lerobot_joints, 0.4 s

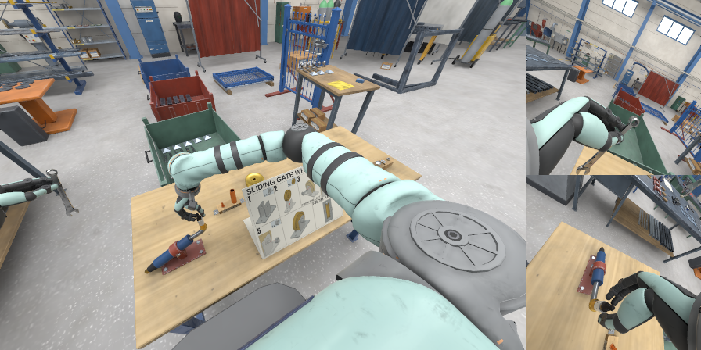R joints 77 29 -80 88 100 -78 34, 430 4 210, -17 -34 -93, 42 82 -38, 22, tips 13 22 104, 20 57 105, 5 57 106. L joints 17 50 -2 117 62 -53 104, 521 256 411, 47 -83 -31, -87 -50 1, 0, tips 11 -34 104, 21 -43 105, 5 -43 106. Torso joints 439. Base. Head -29 46. Camera 65 -37 713, 61 -33 -72, -48 -88 0
{"right_j1.pos": 76.6, "right_j2.pos": 28.7, "right_j3.pos": -79.6, "right_j4.pos": 87.8, "right_j5.pos": 99.6, "right_j6.pos": -77.8, "right_j7.pos": 34.4, "right_grip.pos": 28, "right_thumb_x.pos": 12.6, "right_thumb_y.pos": 22.3, "right_thumb_z.pos": 104.4, "right_index_x.pos": 20.1, "right_index_y.pos": 57.0, "right_index_z.pos": 105.1, "right_middle_x.pos": 5.4, "right_middle_y.pos": 57.2, "right_middle_z.pos": 105.6, "left_j1.pos": 17.2, "left_j2.pos": 50.2, "left_j3.pos": -2.3, "left_j4.pos": 117.1, "left_j5.pos": 62.4, "left_j6.pos": -53.0, "left_j7.pos": 104.2, "left_grip.pos": 0, "left_thumb_x.pos": 10.9, "left_thumb_y.pos": -33.6, "left_thumb_z.pos": 103.6, "left_index_x.pos": 21.2, "left_index_y.pos": -43.2, "left_index_z.pos": 105.1, "left_middle_x.pos": 4.8, "left_middle_y.pos": -43.5, "left_middle_z.pos": 105.7, "t1.pos": 438.9, "forward.pos": 0.0, "left.pos": 0.0, "turn_left.pos": 0.0, "pan.pos": -28.6, "tilt.pos": 45.8}

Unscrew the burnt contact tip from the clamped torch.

{"right_j1.pos": 82.4, "right_j2.pos": 29.3, "right_j3.pos": -87.3, "right_j4.pos": 92.1, "right_j5.pos": 94.2, "right_j6.pos": -81.3, "right_j7.pos": 94.0, "right_grip.pos": 28, "right_thumb_x.pos": 12.4, "right_thumb_y.pos": 22.1, "right_thumb_z.pos": 104.4, "right_index_x.pos": 19.5, "right_index_y.pos": 56.4, "right_index_z.pos": 105.0, "right_middle_x.pos": 5.4, "right_middle_y.pos": 57.2, "right_middle_z.pos": 105.6, "left_j1.pos": 17.2, "left_j2.pos": 50.2, "left_j3.pos": -2.3, "left_j4.pos": 117.1, "left_j5.pos": 62.4, "left_j6.pos": -53.1, "left_j7.pos": 104.2, "left_grip.pos": 0, "left_thumb_x.pos": 16.9, "left_thumb_y.pos": -63.4, "left_thumb_z.pos": 86.7, "left_index_x.pos": 16.6, "left_index_y.pos": -32.1, "left_index_z.pos": 99.8, "left_middle_x.pos": 3.7, "left_middle_y.pos": -25.4, "left_middle_z.pos": 93.7, "t1.pos": 438.8, "forward.pos": 0.0, "left.pos": -0.1, "turn_left.pos": 0.0, "pan.pos": -28.6, "tilt.pos": 45.7}
